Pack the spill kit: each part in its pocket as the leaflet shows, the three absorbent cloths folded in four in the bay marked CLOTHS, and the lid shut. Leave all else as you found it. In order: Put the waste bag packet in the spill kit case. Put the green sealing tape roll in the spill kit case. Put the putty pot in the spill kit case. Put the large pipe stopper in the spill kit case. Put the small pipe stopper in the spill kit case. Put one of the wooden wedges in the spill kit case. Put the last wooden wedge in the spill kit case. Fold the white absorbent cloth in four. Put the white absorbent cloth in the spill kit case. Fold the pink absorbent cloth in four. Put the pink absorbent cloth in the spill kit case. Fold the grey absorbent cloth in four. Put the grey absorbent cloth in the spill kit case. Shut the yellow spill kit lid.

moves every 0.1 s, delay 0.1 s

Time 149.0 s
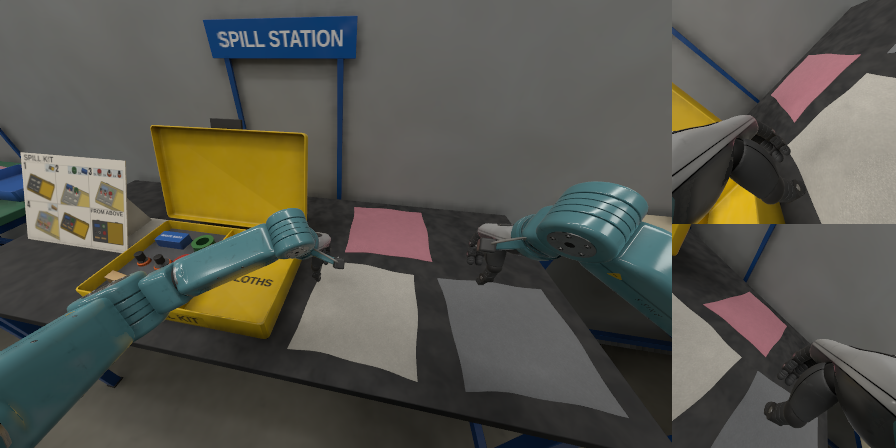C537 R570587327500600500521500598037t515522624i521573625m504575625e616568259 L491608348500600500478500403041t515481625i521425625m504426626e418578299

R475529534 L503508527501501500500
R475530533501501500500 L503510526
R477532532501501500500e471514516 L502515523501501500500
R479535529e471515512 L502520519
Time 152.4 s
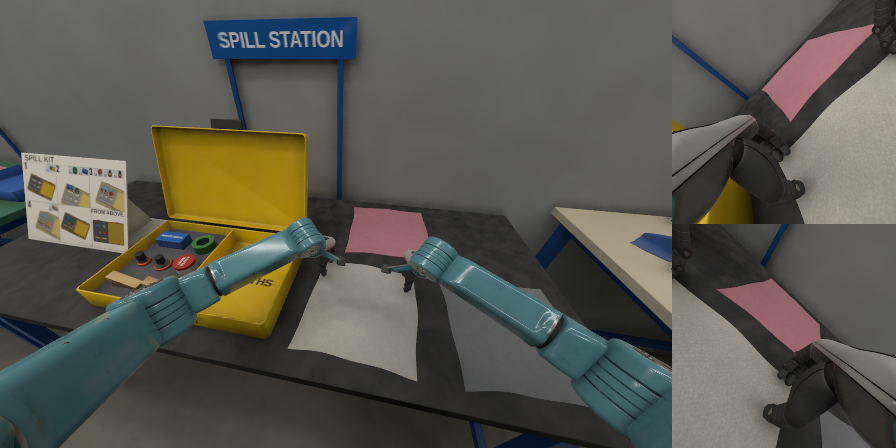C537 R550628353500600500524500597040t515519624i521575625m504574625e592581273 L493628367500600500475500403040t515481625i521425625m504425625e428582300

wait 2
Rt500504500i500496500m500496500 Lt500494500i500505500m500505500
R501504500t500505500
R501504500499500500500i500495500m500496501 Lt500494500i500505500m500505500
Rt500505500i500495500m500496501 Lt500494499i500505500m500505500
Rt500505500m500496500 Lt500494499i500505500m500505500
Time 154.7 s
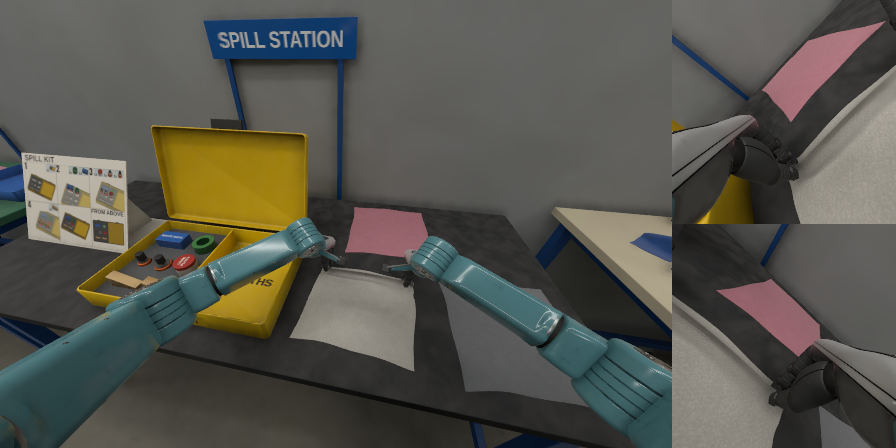C537 R550628354500600500524500597000t515537625i522550625m504550626e592581273 L493628368500600501475500403000t515461626i523449626m504449626e428582300

Lt504463482
hold
Lt505463482
Ri497477488
hold
R501503499 L499502500
R501501498 L498500499
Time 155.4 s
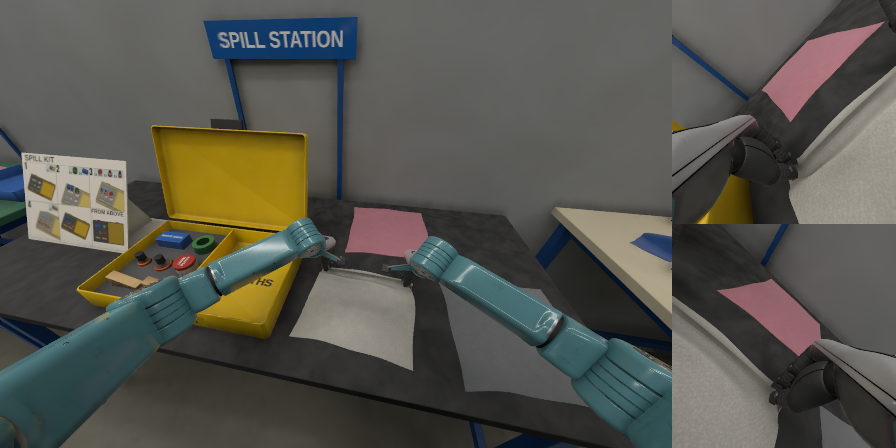C537 R550628353500600500524500597000t516538625i522550626m505549626e592581273 L493628367500600500475500403000t515460625i522449626m503451625e428582300

R500497497 L498496497
R500491494 L498490495
R499485492 L497485493
R498483489 L496483490
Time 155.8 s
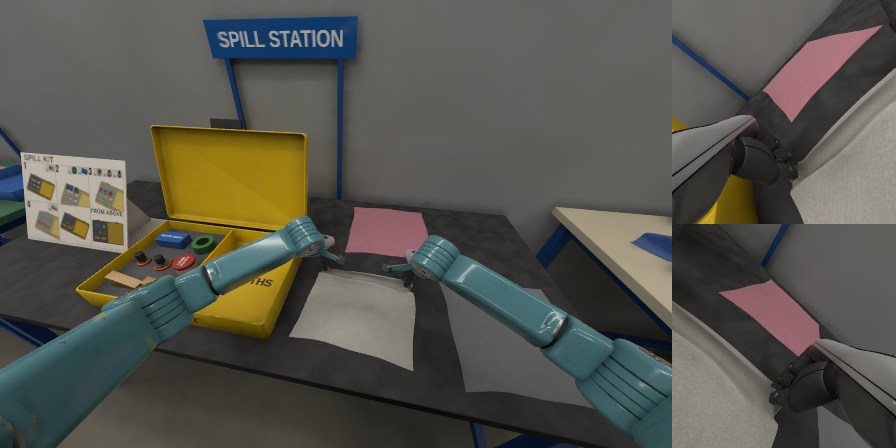C537 R550625351500600500524500597000t516538625i522550626m505549626e593581272 L493625365500600500475500403000t515460626i522449626m503451625e427582300

R496483487 L495483488
R496485485 L495484486
R496486484 L495486485
R495488483 L495488483
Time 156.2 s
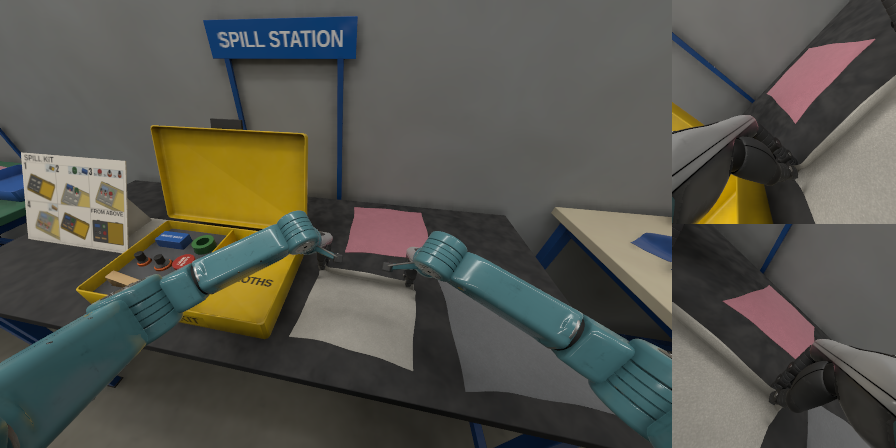C537 R548618345500600500524500597000t516538625i522550626m505549626e595579271 L491618360500600500475500403000t515460625i522449626m503451625e422581299

R495490482 L495490482
R494492480 L494491481
R494494481 L494493482
R496495485 L495495485
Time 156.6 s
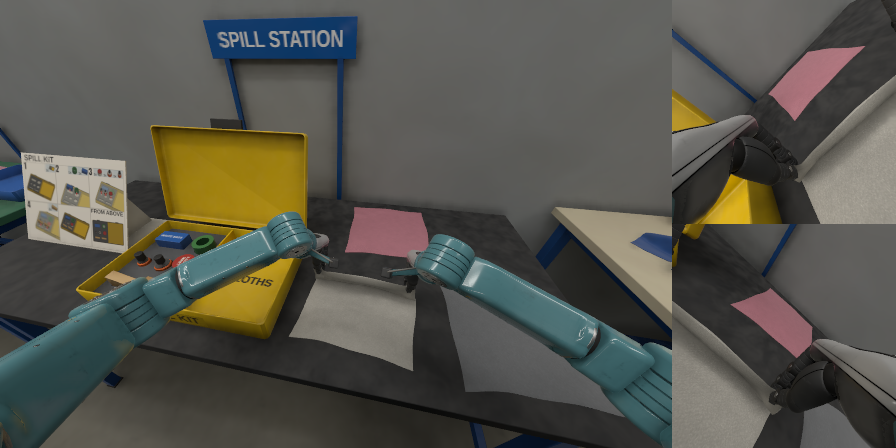C537 R546614338500600500524500597000t516538625i522550626m505549626e598579270 L489614352500600501475501403000t515460625i522449626m503451625e418581298

R497497489 L497497490
R498498493e504494501 L498498494
R499499497e504493502 L499499496
Re502496502
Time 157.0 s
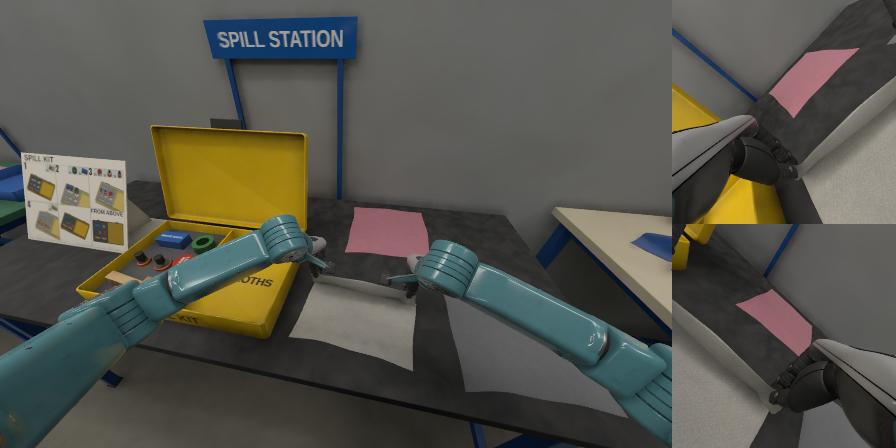C537 R544613333500600500524500597000t516538625i522550626m505549626e599578269 L487612348500600500475500403000t515460625i522449626m503451625e415581297

hold
hold
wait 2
R499501498 L499501498
R499501495 L499501496
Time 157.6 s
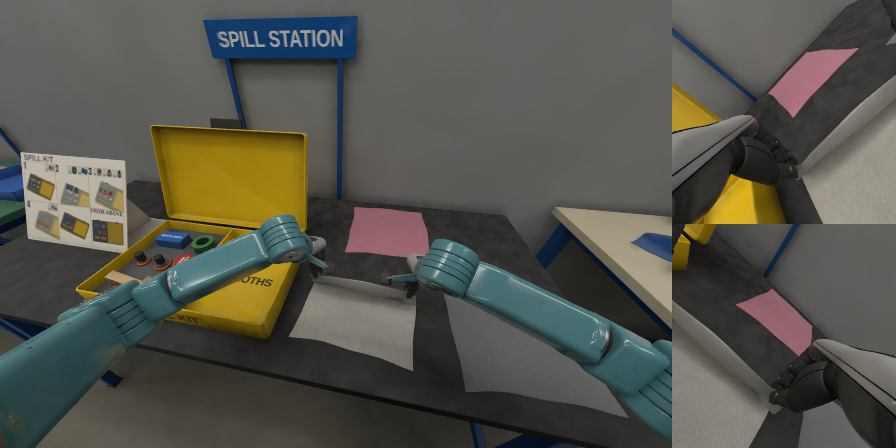C537 R544612333500600500524500597000t516538625i522550626m505549626e600577270 L487612348500600500475500403000t515460625i522449626m503451625e415581297

R497502490 L497502492e495498498
R496503487 L496504488
R495504484e504499497 L495505484
R495505482e506496499 L495506482
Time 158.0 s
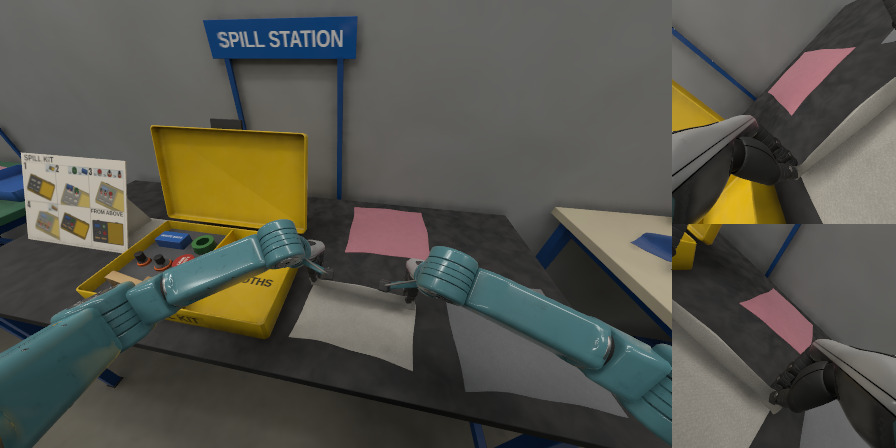C537 R543613330500600500524500597000t516538625i522550626m505549626e600578269 L486613345500600500475500403000t515460625i522449626m503451625e413581296

R495506482e505497498 L495506483
R495508482e504498498 L495508483499500500500
R495510483e504497499 L496510484
R495512485e502501498 L496513485
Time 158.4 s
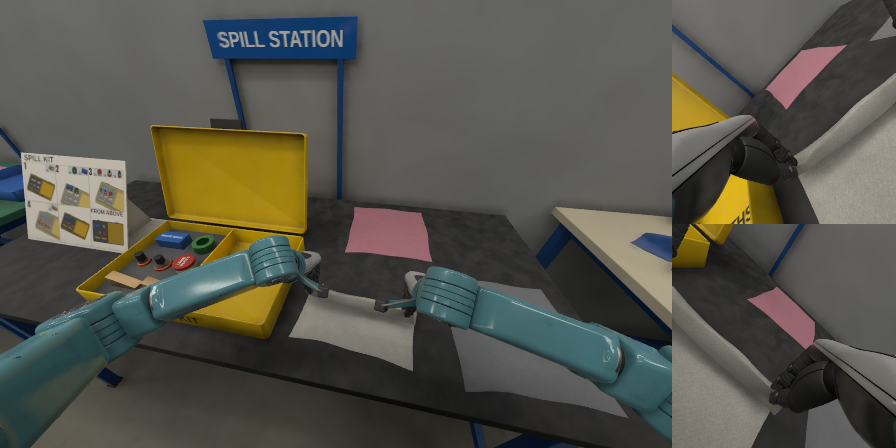C537 R541616322500600500524500597000t516538625i522550626m505549626e602577268 L484616337500600500475500403000t515460625i522449626m503451625e409583292

R495513486 L496513486
R496514486 L496513487t505463482
R497512488 L497512489
R497510492 L497510492
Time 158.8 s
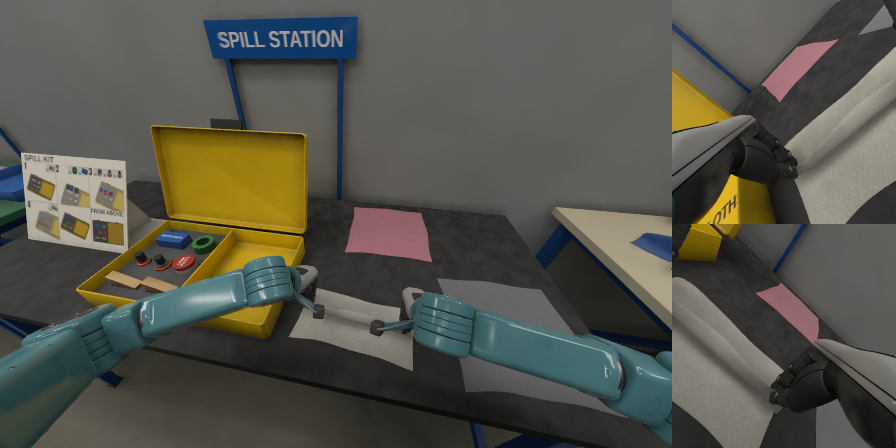C537 R539622316500600500524500597000t516538625i522550626m505549626e602578267 L483622331500600500475500403000t514460625i522449626m503451625e406586288

R498507495 L498508495
R499505497e502497501 L499505497
hold
R500501500
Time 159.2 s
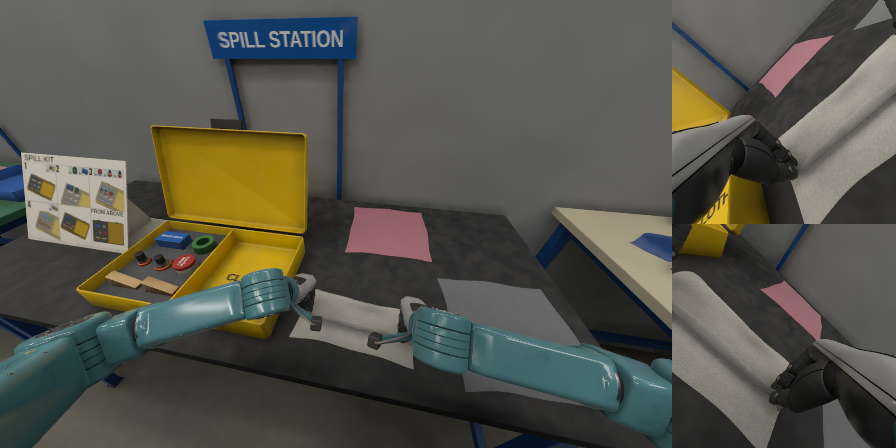C537 R538625313500600500524500597000t516538625i522550626m505549626e602579266 L482625328500600500475500403000t514460625i522449626m503451625e405587286

hold
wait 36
R500500499 L500500499
R500500498t503528487i498483492m499494495 L499500498t504471487i497518492m502505496
R499500496t501507495i499502499m499509499 L499500496t502493496i499497500m501492500
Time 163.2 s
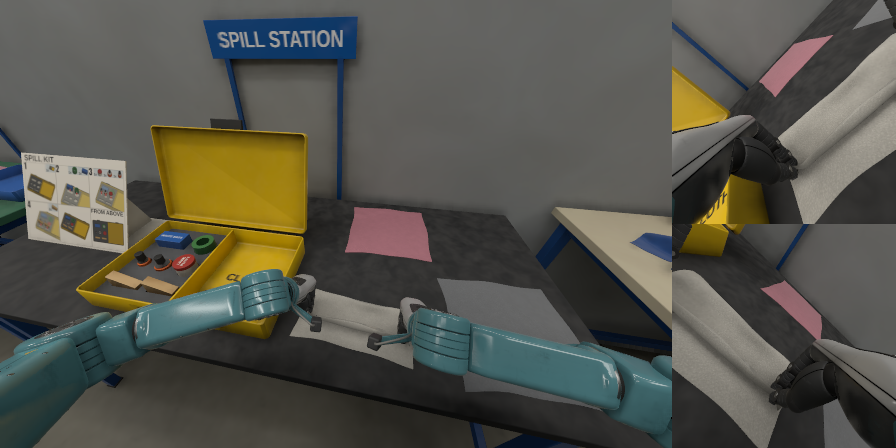C537 R538625313500600500524500597000t516538625i522550626m505549626e602579266 L482625328500600500475500403000t514460625i522449626m503451625e405587286

R499500495t500486499i500519500m499523501e502495502 L499500495t501516499i499482501m500480501
R498500494t500480500i501523500m501520501e502492504 L498500494t501522499i499479500m501477500
R498499494t500479501i501521499m500517500e502493504 L498499493t500523500i499479499
R498497493t500490500i500510499e501494504 L498497493t500511500i500490499m501492500
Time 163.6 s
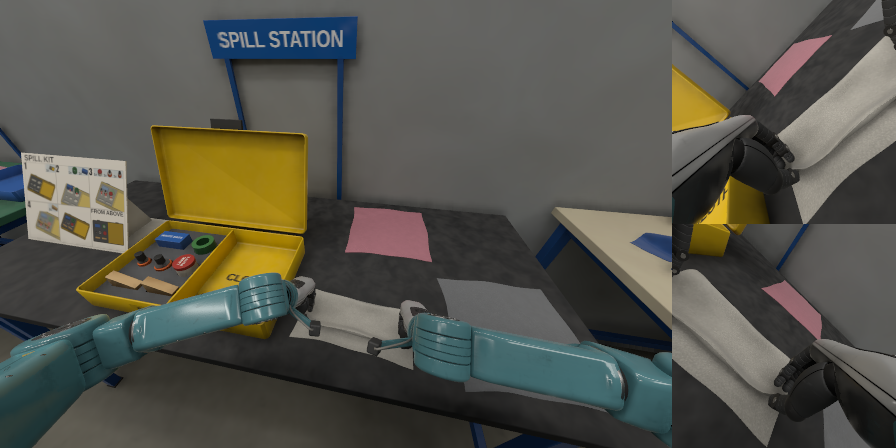C537 R538625311500600500524500597023t515529624i521566626m504567626e603577267 L481625326500600500475500403022t515471624i521435627m503433625e404587285

R498495493t500497500i500502500m500504500e501493504 L499495494t500503500i500497499
R498492494e501491505 L499492494
R499489494e501489506 L499489494
R499485495e502485508 L499485495
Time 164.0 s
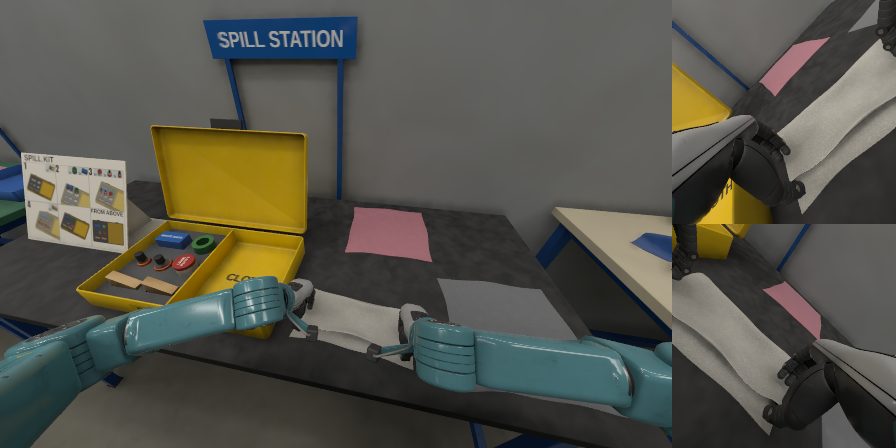C537 R537623308500600500524500597041t515519624i521575625m504575625e603574269 L481623323500600500475500403041t515482624i521425625m504425625e403587285

R499482497e501480509 L499482497
R499480498e501476510 L499480498
R499480499e500476510 L499480498
R500483499e501483506 L500484499
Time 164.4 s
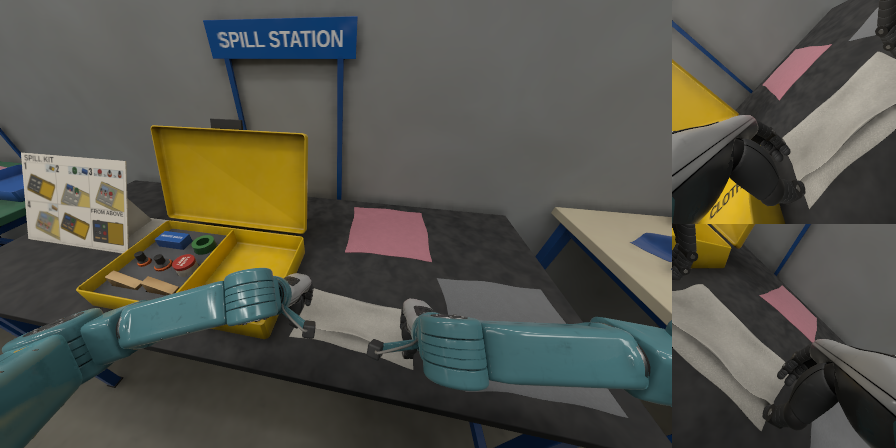C537 R536616306500600500524500597041t515519624i521574625m504575625e604566273 L480616322500600500475500403041t515481624i521425625m504425625e403585287

R500487500e501490503 L500488500
R500493500 L501492500
hold
L500500500
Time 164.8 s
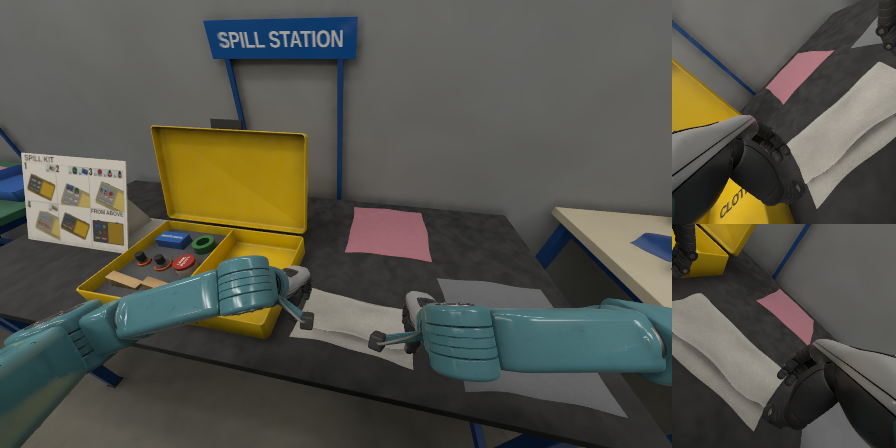C537 R536610306500600500524500597041t515519624i521574625m504575625e604561274 L480610321500600500475500403041t515481624i521425625m504425625e404583289

hold
R501500501t500501500i500499500 L500501501t500498500i500502500m500502500
R502501504t500505500i500497500m500498500 L501501504t500495500
R503501509t500502500i500499500 L503501509t500498500
R505502517m500499500 L506502517
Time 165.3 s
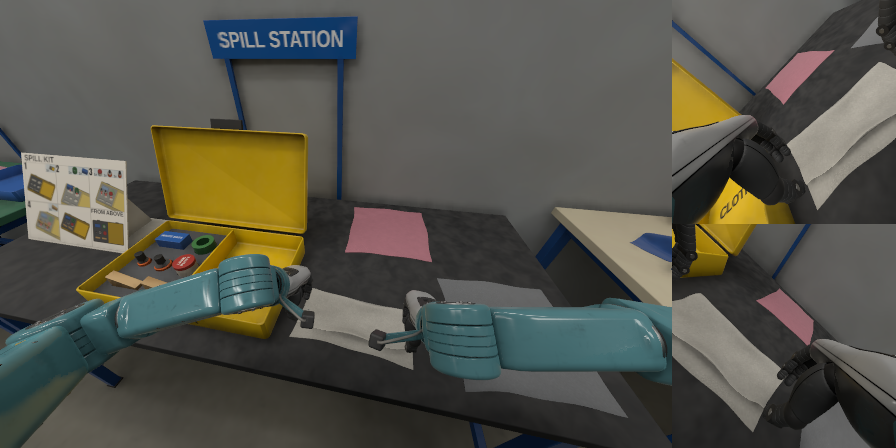C537 R537610307500600500524500597038t515520624i521573625m504574625e604561274 L480610322500600500475500403038t515479624i521427625m504427625e404583289

R508504525499501501500 L508504525
R510506531 L509506531499501500500
R511510533500501500500 L510510534
R509519528500501500500 L509519529500501500500
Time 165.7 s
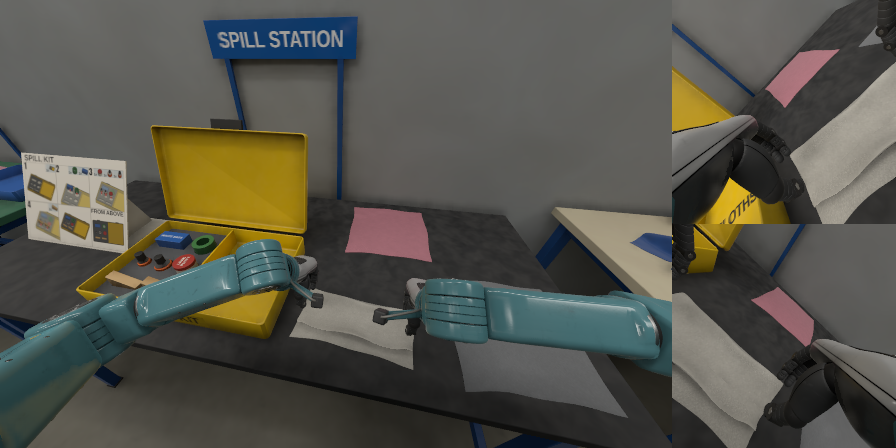C537 R540612316499600498525502597037t515521624i521573626m504573625e605560274 L483612332500600498474498403037t515479624i521427625m504427625e408583292

R507528520 L506528520e507505500
R503529510 L503530510
R501525503 L501525503
R500518499 L500517500
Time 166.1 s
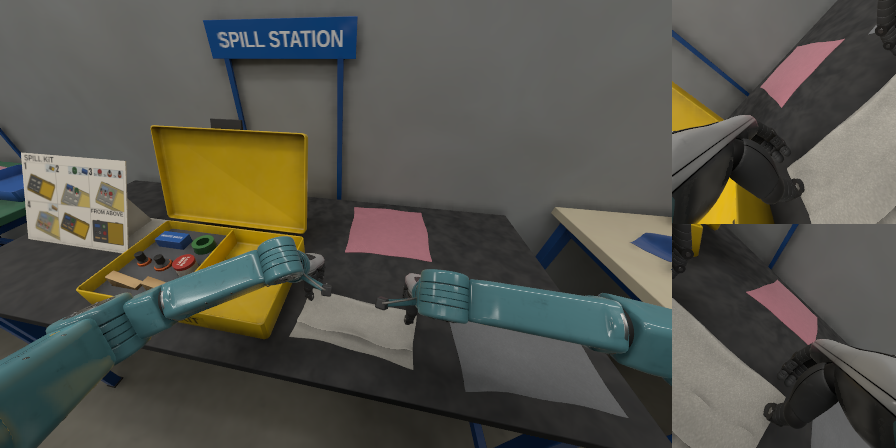C537 R543622325499600498526502597037t515521624i521573626m504573625e604563273 L486622341499600498474498404037t515479624i521427625m504427625e412585292

R500511499 L500511499
hold
hold
R500500500
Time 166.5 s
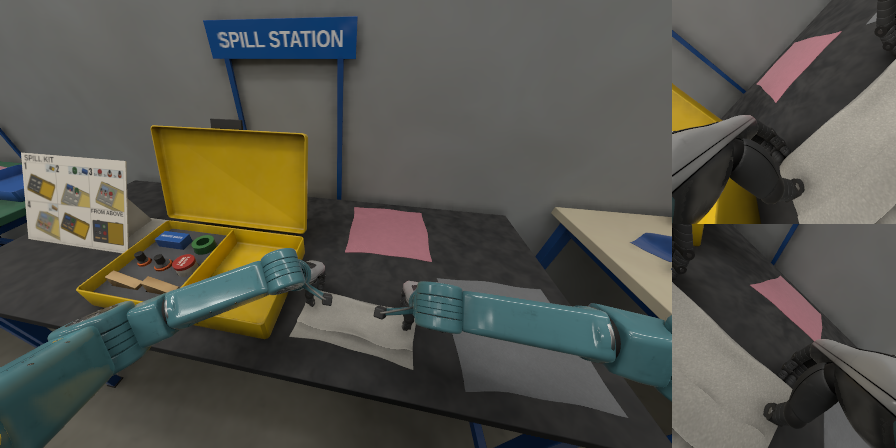C537 R543627325499600498526502597037t515521624i521573626m504573625e603566273 L486627341500600498474498404037t515479624i521427625m504427625e412587291

hold
L499501500
R500501500 L499502500
R500503500 L500502500
R500504500 L500503500
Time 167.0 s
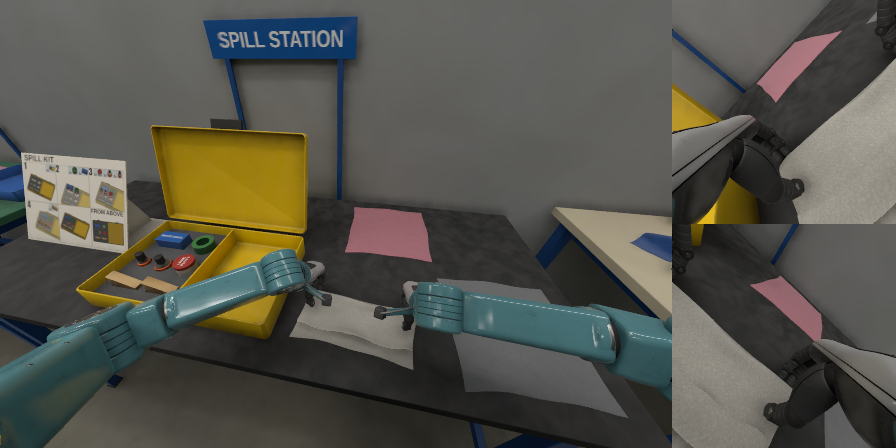C537 R543628325499600498526502597037t515521624i521573626m504573625e603566273 L486628341500600498474498404037t515479624i521427625m504427625e412587291

R500503500 L500503500
R500503500 L500503500
R500504500 L500504500t500501500
hold
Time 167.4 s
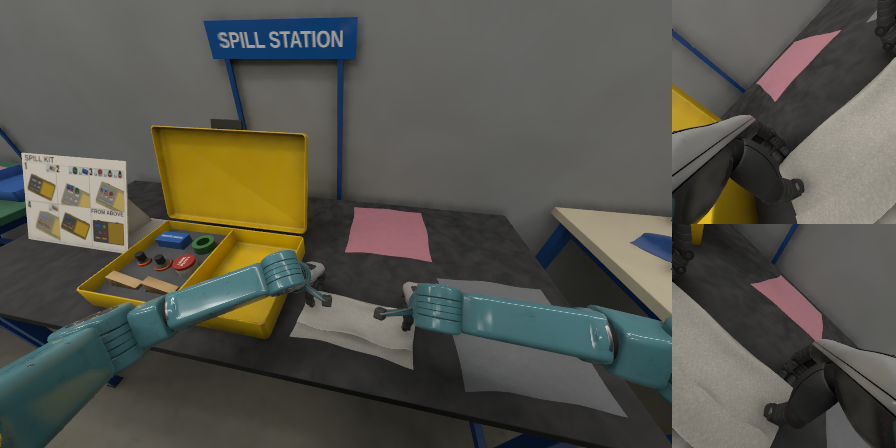C537 R543628326499600498526502597037t515521624i521573625m504573625e603567273 L486628341500600499474499404037t515479624i521427625m504427625e412587291

hold
L500503500
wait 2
R500503500t501504500i500495500m500495500 Lt500496500i500505500m500505500
R500503500499500500500
Ri500494500m500495500 L500503500499500501500i500505500m500505500
Rt500504500i500494500m500495500 Lt500496500i500505500m500505500
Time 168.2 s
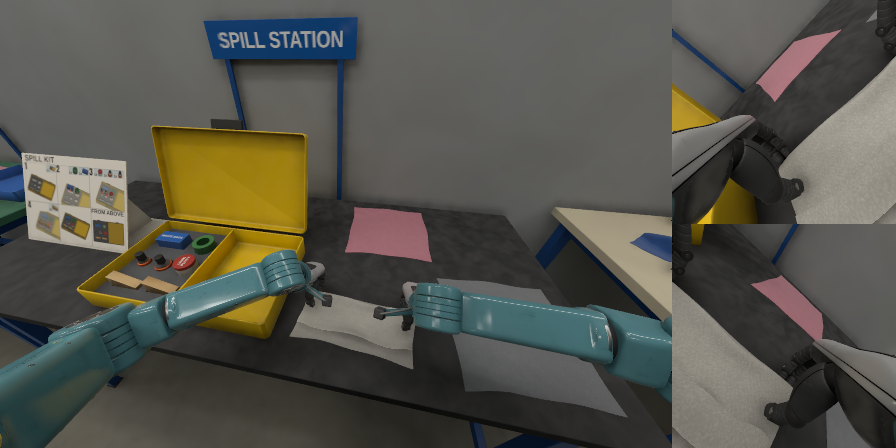C537 R543628326499600498526502597033t515522624i521570626m504569625e603567273 L486628341500600498474498404032t515478624i521431625m504430625e412587291

Rt500504500i500494500m500495500 L500503500500500500500t500496500i500505500m500505500
Rt500504500i500494500m500495500 Lt500495500i500505500m500506500
Rt500505500i500494500m500495500 Lt501495500i500505500m500506500
R501504500t500505500i500494500m500495500 Lt500495500i500505500m500506500
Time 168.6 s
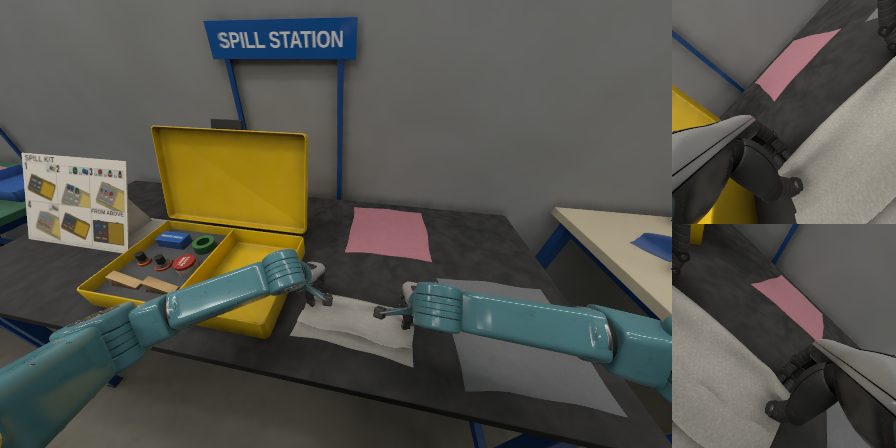C537 R543628326499600498526502597024t515525624i521564626m504563625e603567273 L486628341499600498474497404025t515476624i521437625m504436626e412587291

Rt500506500i500493500m500495500 Lt500494500i500505500m500506500
Rt500506500i500493500m500494500 Lt501498500i500506500m500506500
R501504500t501502499i500492499m500494499 Li500506500m500507499
Ri500492499m500493499 Li500506500m500507499
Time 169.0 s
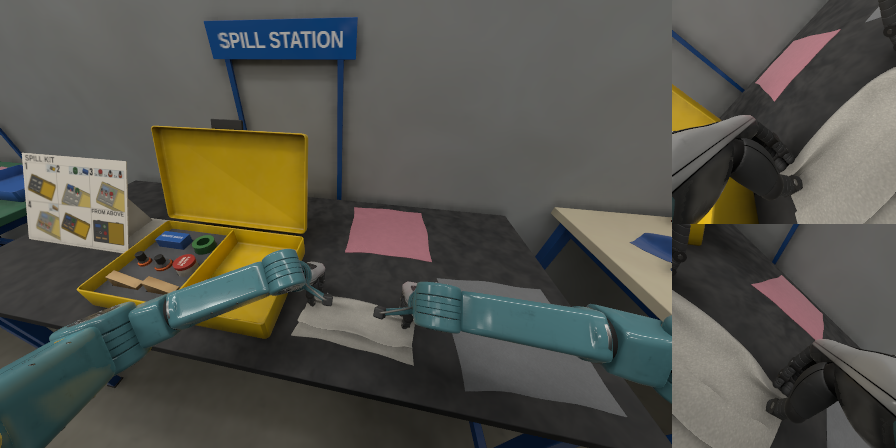C537 R542628326499600498526503597016t515527625i521557626m504559626e603567273 L486628341499600498474497404017t515475625i521443626m504442626e412587291

Ri500492498m500493499 Li500506499m500507499
Ri500493498m500494499 Li500507498m500506499
Rt500502500m500494499 Lm500506499
Rm500494499 L499503500t501483496i500507497m500504497
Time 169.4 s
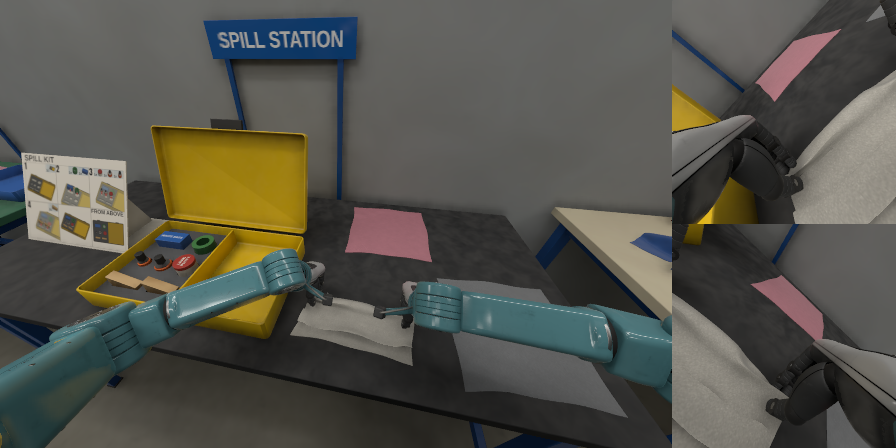C537 R543628326499600498526502597009t515527624i522550625m504553626e603567273 L486628341499600498474498404011t515476625i521450625m504448626e412587291

Rt501513497i499494497m500495497 Lt502471491i499513494m501508495
Rt502526492i498487494m501492495 Lt504465486i498517491m501510494
Rt503534487i497482491m501489494
Rm501488494 Li500518491
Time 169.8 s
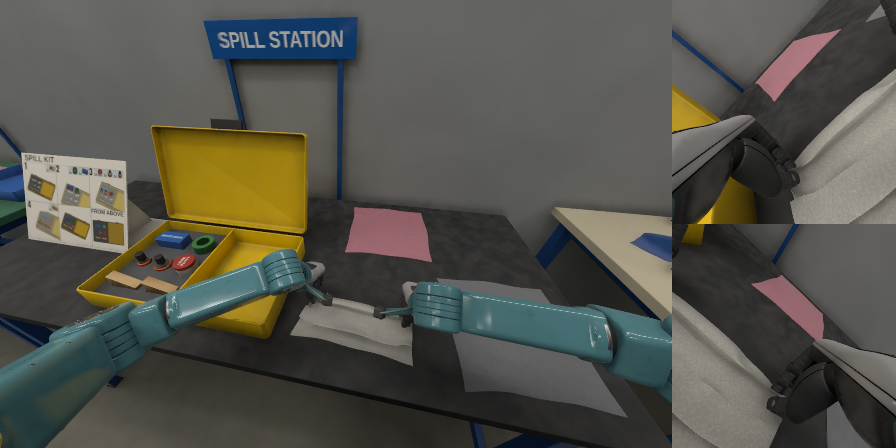C537 R542628326499600498526502597002t516531624i521545624m504551626e603567273 L486628341499600498474498404000t514467624i518454624m505454623e412587291

Rt503532487i498481490m501487494 L500503500t504470487m499507497
R501504499t503533486m503487494 Lt504469487
Rt503534486m501486493 Li498519490m500508496
Lt504468486i497520489m502508496
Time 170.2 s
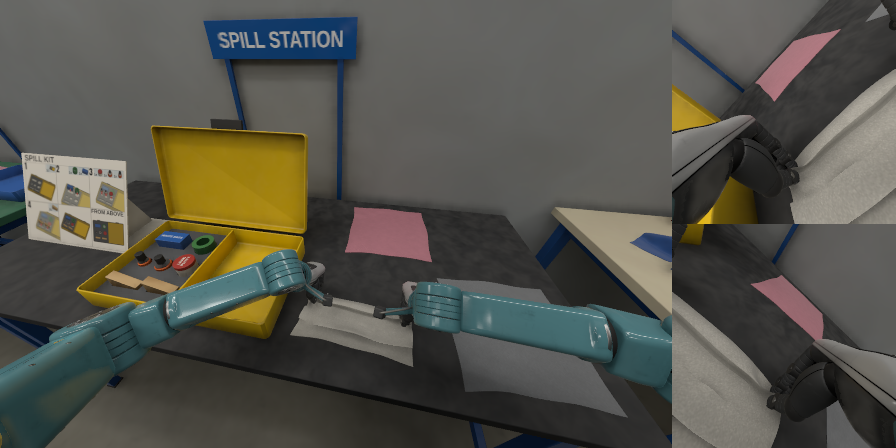C537 R543628326499600498526502597001t516531624i521545624m506550626e603567273 L486628341499600498474498404000t515467624i521454624m503456623e412587291

hold
Rt503534485 Lt504467486
hold
R500502499 L499501500
R500499498 L499498500t504467485
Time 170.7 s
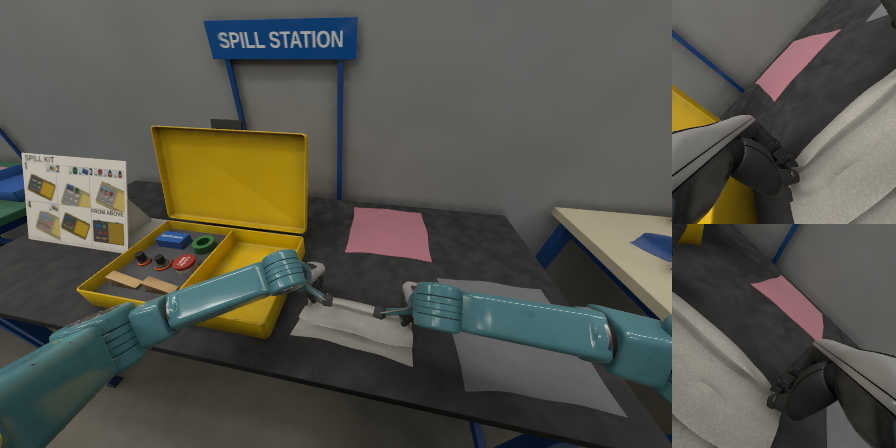C537 R543628326499600498526502597000t517532624i521545624m504548626e603567273 L486628341499600498474498404000t515466624i521454624m503456624e412587291

R500492498 L499491499
R500483497501501500500 L499482497501500500500t504467485
R499475497 L499474497
R499470497501500499500 L499469497501500500500
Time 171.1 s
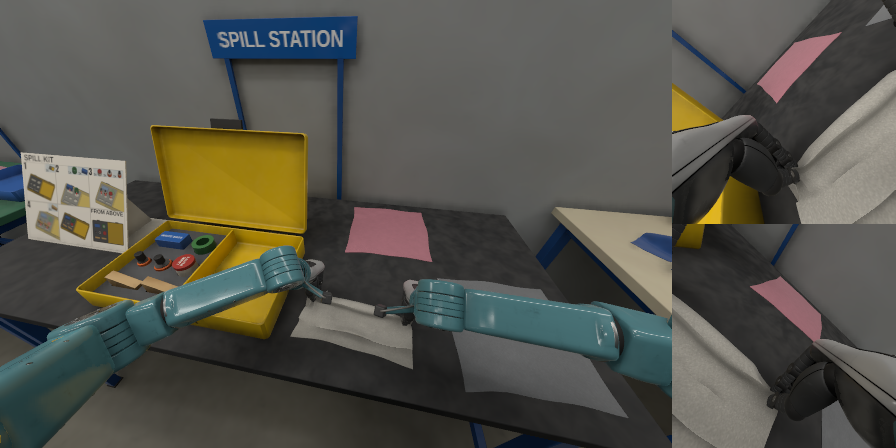C537 R542624325499600498526502596000t517532624i521546624m505546625e604565273 L486624340499600498473498404000t515466624i521454624m503456624e412586291

R499467498 L499468498501500500500
R500467499 L500467499
R500467501 L500467501
R501467503 L501467503500500500500
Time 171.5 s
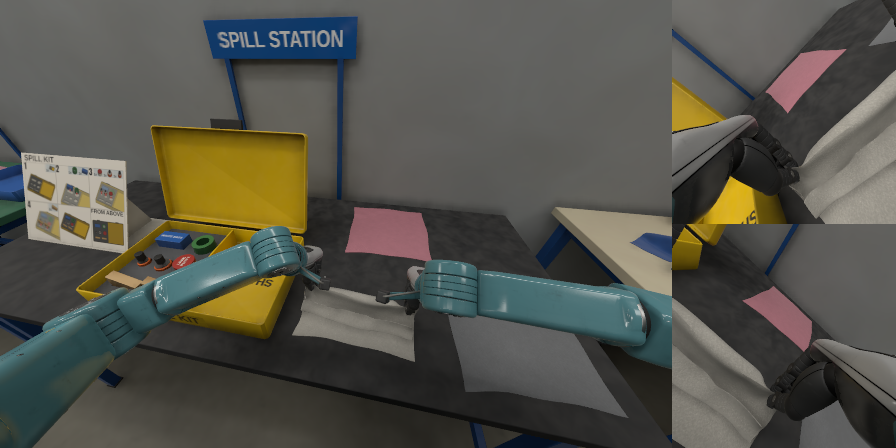C537 R542611324500600499527501596000t517532624i521546624m505546625e605559274 L486611339500600500474500404000t515466624i521454624m503456624e412582294

R501467504501500500500 L501467504e504484512
R501467505 L502467504e505482513
R501470505 L502470504500500500500
R501476504 L501475504
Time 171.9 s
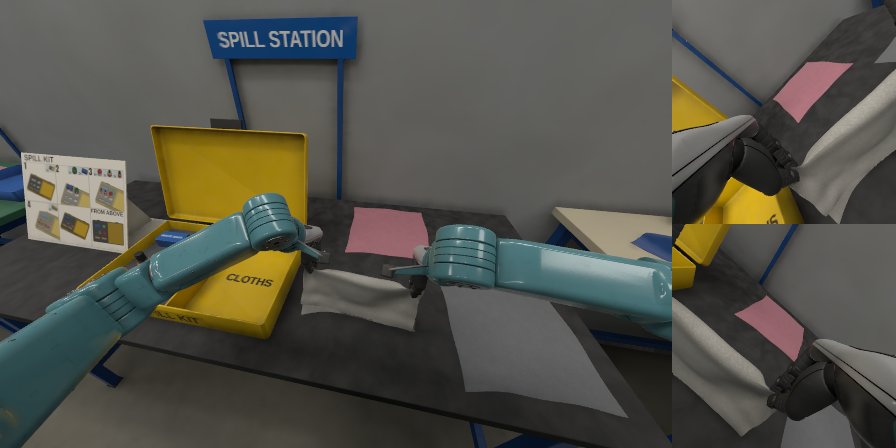C537 R542597325500600500527500596000t517532624i521546624m505546625e605551275 L486596341500600500473500404000t515466624i521454624m503456624e414575299

R501483502 L500482504
R500488502 L501489502
R500494501 L501494501
R500498501
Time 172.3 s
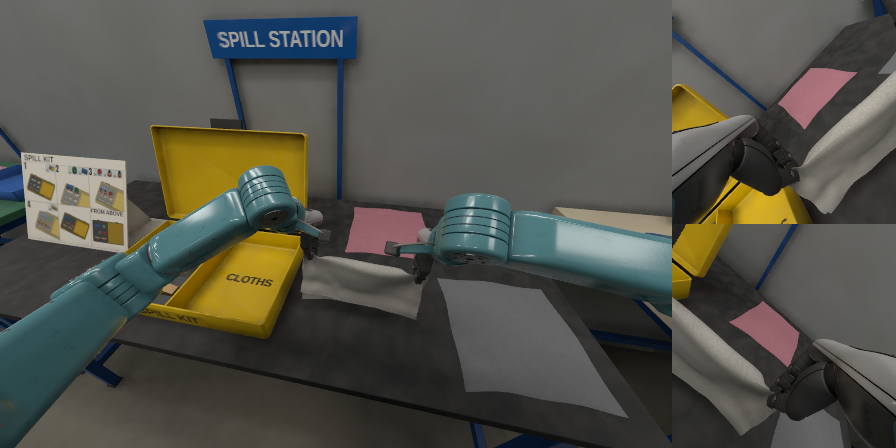C537 R543588327500600500527500596000t517532624i521546624m505546625e605547276 L487588342500600500473500404000t515466624i521454624m503456624e416571302

hold
R500500500
hold
hold
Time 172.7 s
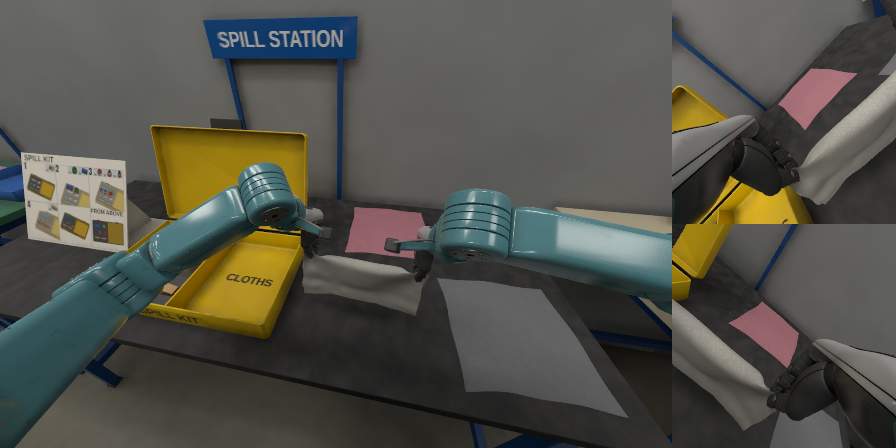C537 R543588327500600500527500596000t517532624i521546624m505546625e605546276 L487588342500600500473500404000t515466624i521454624m503456624e416571302

hold
hold
hold
hold
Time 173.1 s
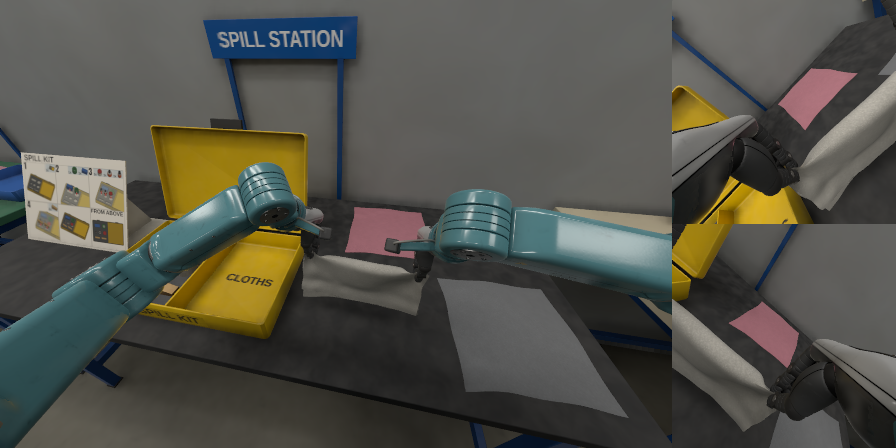C537 R543588327500600500527500596000t517532624i521546624m505545625e605546276 L487588342500600500473500404000t515466624i521454624m503456624e416571302

hold
hold
hold
hold
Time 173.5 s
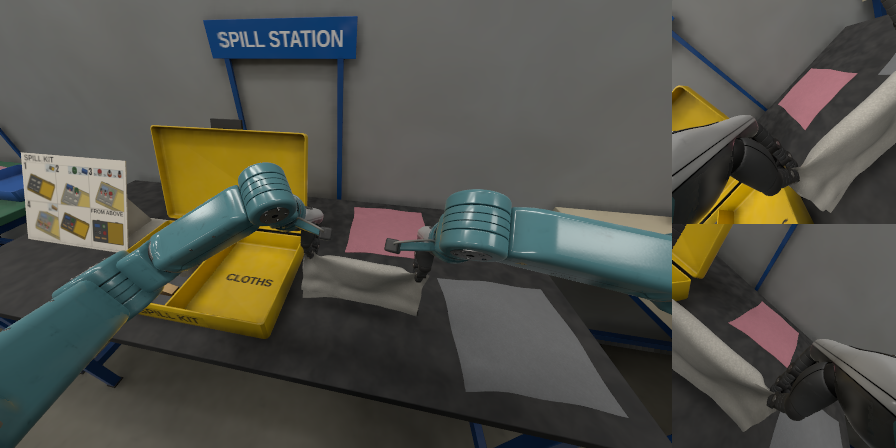C537 R543588327500600500527500596000t517532624i521546624m505545625e605546276 L487588342500600500473500404000t515466624i521454624m503456624e416571302

hold
hold
hold
hold
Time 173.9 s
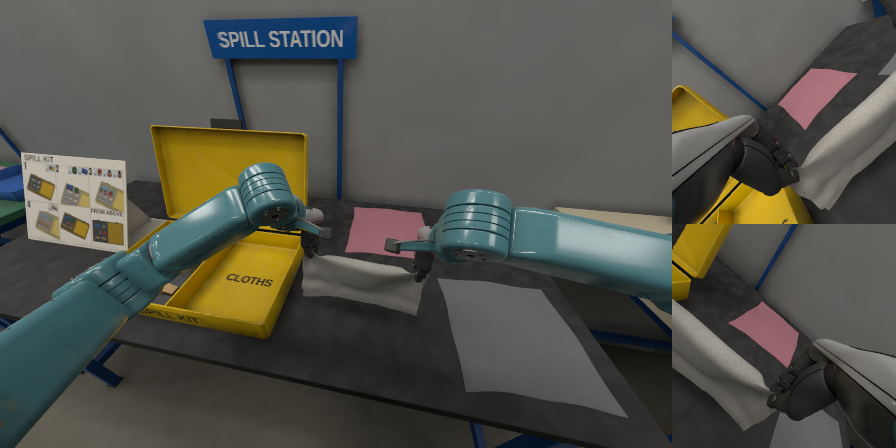C537 R543588327500600500527500596000t517532624i521546624m505545625e605546276 L487588342500600500473500404000t515466624i521454624m503456624e416571302

R501501502 L500501502
R502502505 L501503504500499500500
R503504509500498499500 L503505508500497500500
R504506513500497499500 L504508511500496500500
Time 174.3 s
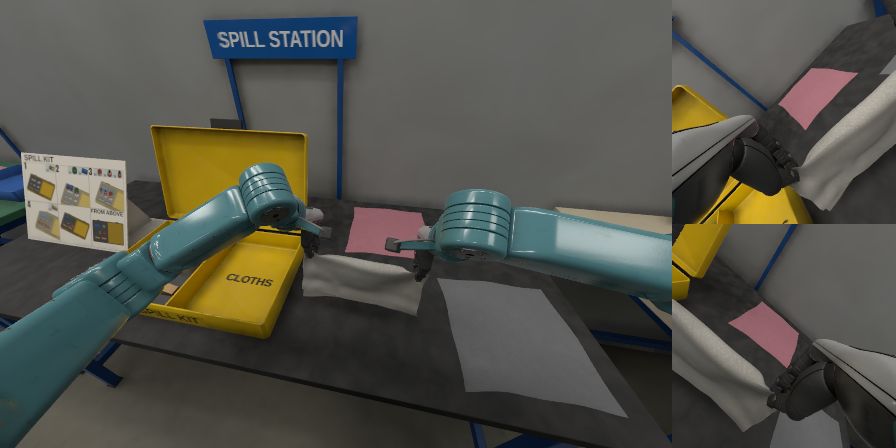C537 R543588328500600500527500596000t517532624i521546624m505545625e605547276 L487588343500600500474500403000t515466624i521454624m503456624e416571302

R505507517500497500500 L504511512500496500500
R506508518500496501500 L505514510500496500500
R505511515500496500500 L503515502501496499500
R504514510500496500500 L500516492
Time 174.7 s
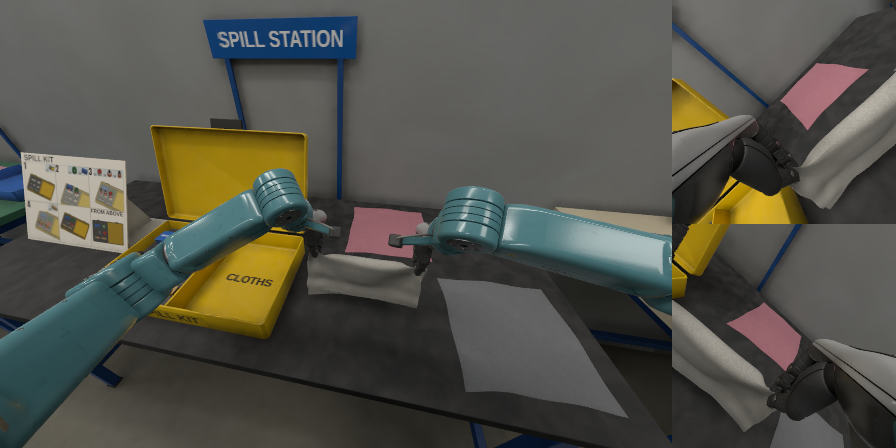C537 R545591334500600499522500598000t517532624i521546624m505545625e605548276 L489593348500600499480499402000t515466624i521454624m503456624e419573303

R501515499 L497515486
R499514488 L497514485
R497514483 L497513485
R497514483 L497513485
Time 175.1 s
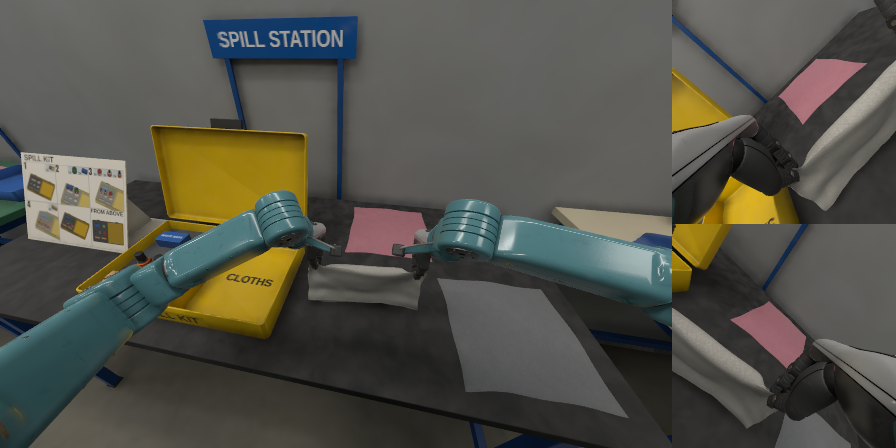C537 R546597334500600499518501598000t517532624i521546624m505545625e606551275 L488599343501600500482501402000t515466624i521454624m503456624e417577300

R497515484 L497514484
R497515484 L497514484
R497515483 L497514485
R497515483 L497514485
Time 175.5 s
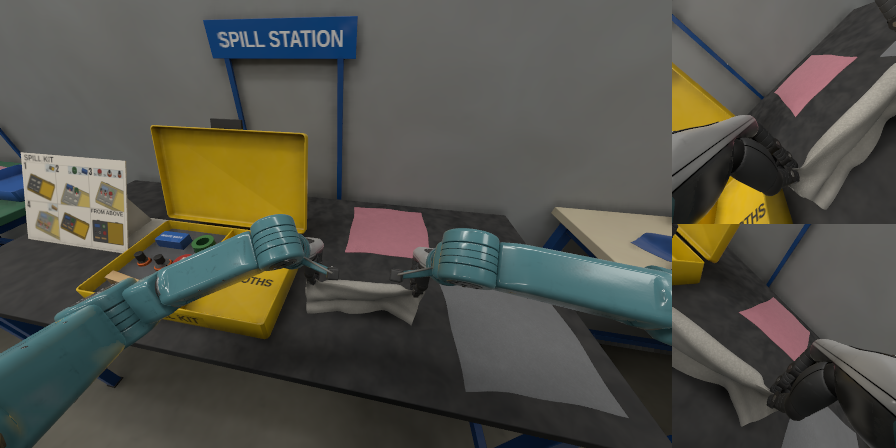C537 R545603327500600500518500598000t517532624i521546624m505545625e608554273 L487605336501600501482501402000t515466624i521454624m503456624e414581296

R497515484 L497515485
R497515484 L498515485
R497515484 L498514485
R497515483 L497514485e494504494
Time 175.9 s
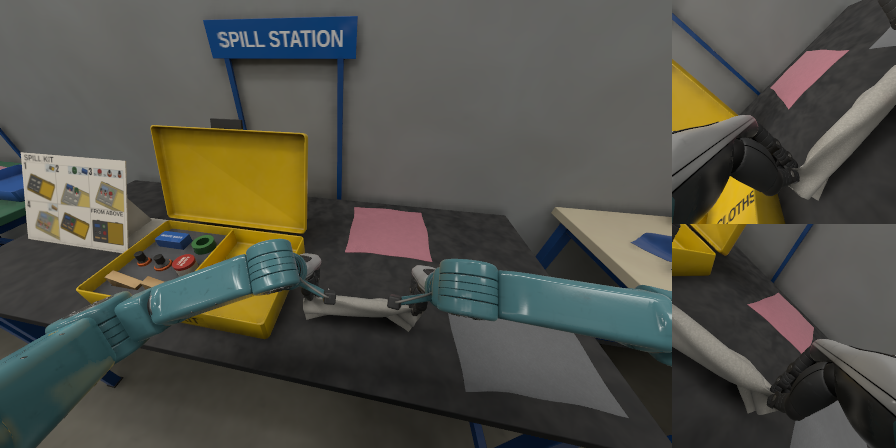C537 R543610320500600500518500598000t517532624i521546624m505545625e608558271 L486611330501600500482501402000t515466624i521454624m503456624e412584293

R497515484 L497514485e494504493
R497515484 L497514485e495506492
R497515483 L497514484e495506491
R497515483 L497514485
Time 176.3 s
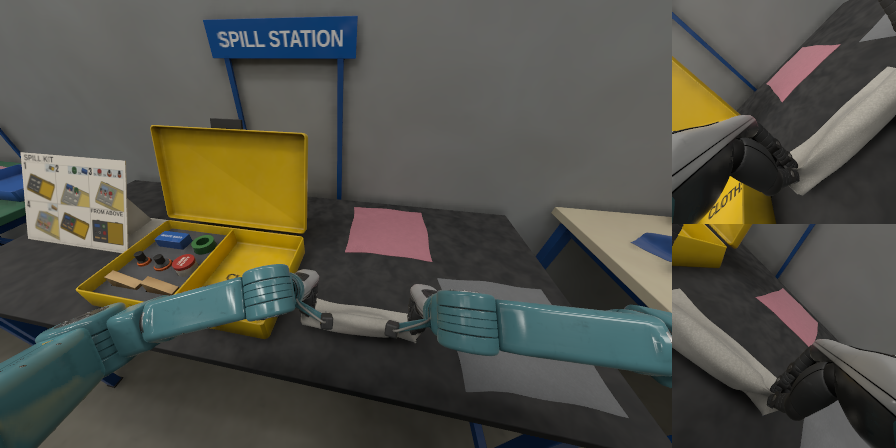C537 R542616313500600500518500598000t517532624i521546624m505545625e609562270 L485617323501600500482501402000t515466624i521454624m503456624e409587289

R497515484 L497514485
R497515484 L497514485
R498512486 L498512487
R498509489 L498509490
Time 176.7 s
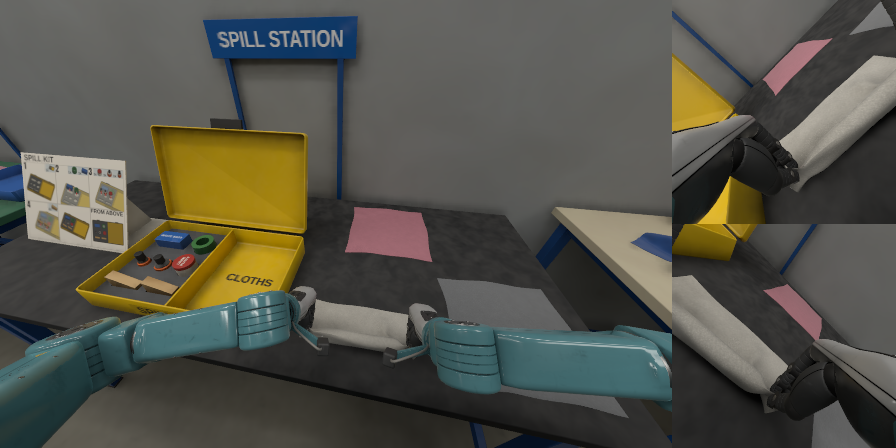C537 R541623306500600500518500598000t517532624i521546624m505545625e608567268 L483623317501600500482500402000t515466624i521454624m503456624e406589285

R499507493 L499506493
R499504496 L499504496
R500502498
hold
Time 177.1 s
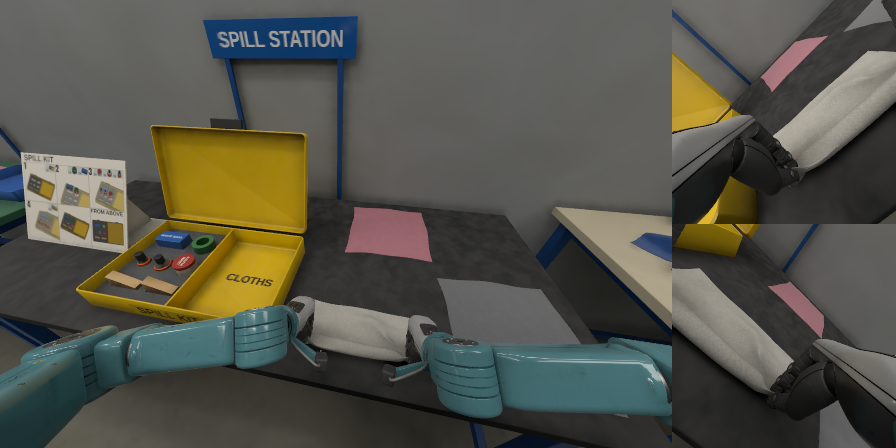C537 R540626303500600500518500598000t517532624i521546624m505545625e608569267 L483626314501600500482501402000t515466624i521454624m503456624e406591283

hold
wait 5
R499500500 L500500499500499501500
R499500499t501527489i498487493m500496496 L499500497t503474489i498513493m501502498
R499500497t499507497i500508501m499514501 L499501496t501494497i500493500m500486501
